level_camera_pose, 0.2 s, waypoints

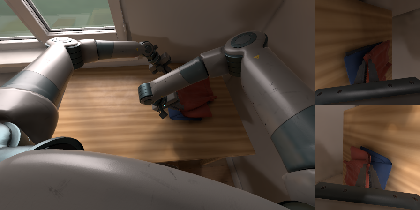R 125 619 347, 64 75 18, -75 65 -7, 10. L 105 619 564, 66 75 -6, 75 -65 7, 8. Base. Camera 710, 0 86 51, 100 0 0
R531655337564575518425565493010 L526655391566575494575435507008 B500500500

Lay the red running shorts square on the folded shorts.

R528658336564575518425566493006 L523658391567574494575434507005
